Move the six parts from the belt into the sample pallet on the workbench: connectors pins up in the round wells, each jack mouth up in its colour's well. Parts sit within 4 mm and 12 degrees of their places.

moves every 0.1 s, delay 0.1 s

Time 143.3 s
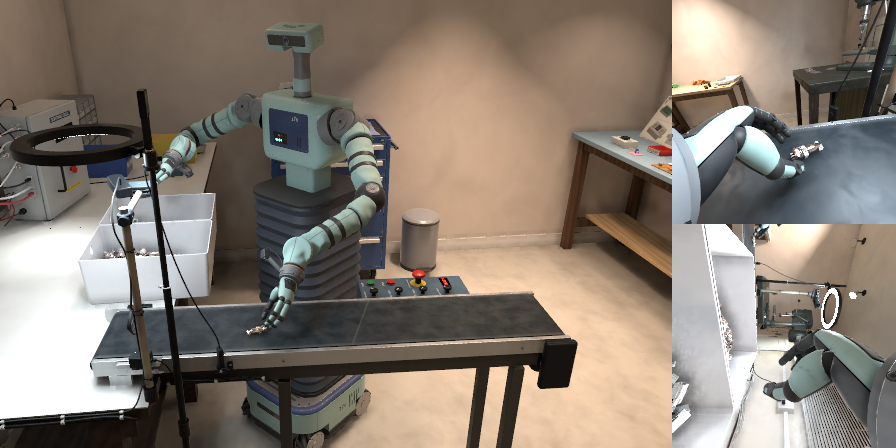C523 R347650681438561451535465413019t513517605i513561605m505537562e353637794 L455686542445575464462515591036t512486605i520437605m506436606e521639630

L496507499
L498505500
L499502500
L500502500
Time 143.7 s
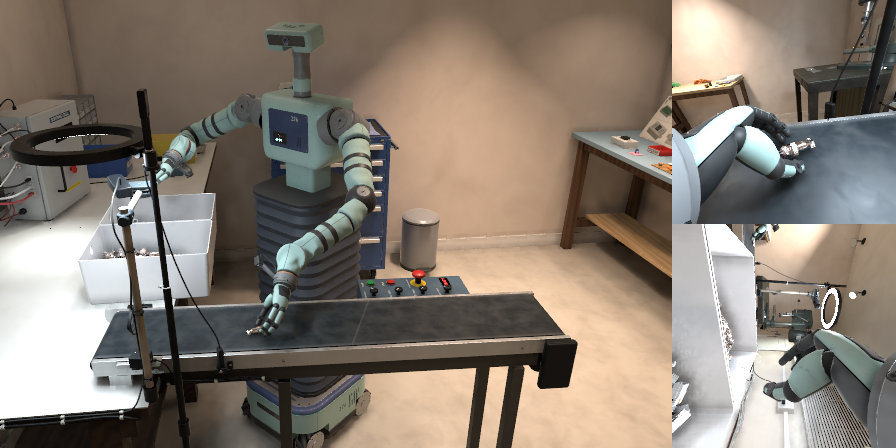C523 R347649681438561451535465413019t513517605i513561605m505537562e353637794 L452690540445575463460516590036t513485604i520437605m506436606e515641630

hold
L499502499
Lt498501500
hold
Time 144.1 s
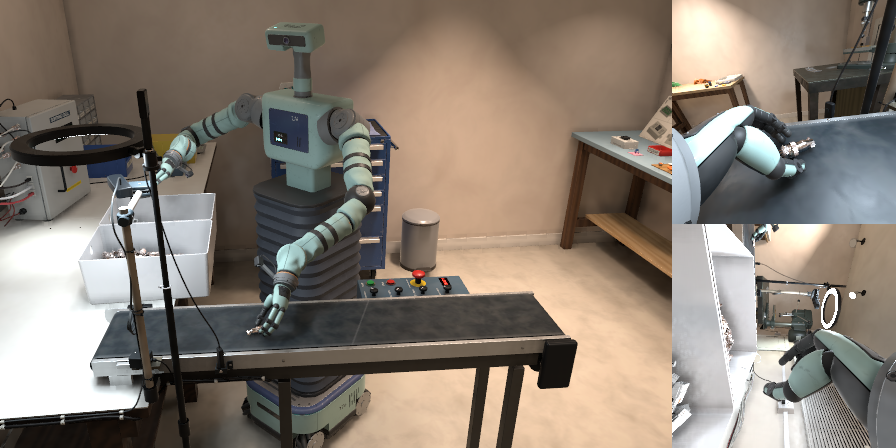C523 R347649681438561451535465413019t513517605i513561605m505537562e353637794 L452690540445575463460516590036t514485604i520437605m506436606e515641630

Lt497502500
Lt498498500i500503500m500504500
L500501500t498496500i500505500m500506500
L500500500
Lt498496500i500505500m500506500
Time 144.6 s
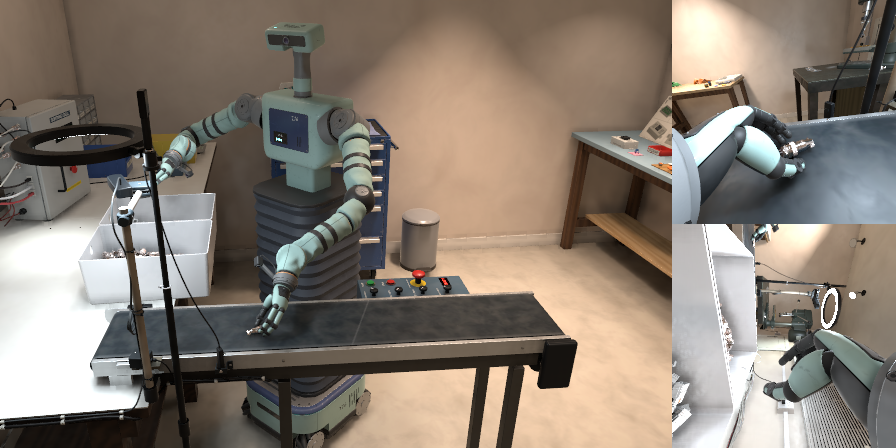C523 R347650681438561451535465413019t513517605i513561605m505537562e353637794 L452690540445575463460515591030t515483604i520440605m506440606e515641630

Lt498496500i500505500m500506500
Lt498496500i500505500m500506500
Lt498496500i500505500m500506500
Lt498496500i500505500m500506499
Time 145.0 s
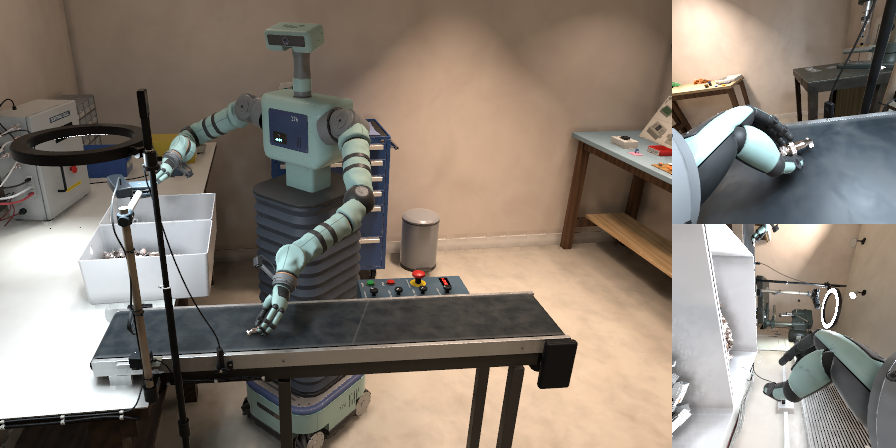C523 R347650681438561451535465413019t513517605i513561605m505537562e353637794 L452690540445575463460516590020t514479605i520446605m506446606e515641630

Lt499495500i500505500m499507499
Lt499495500i500505500m499507499
Lt499500500m499502499
Lt500492498i500503499m499505498
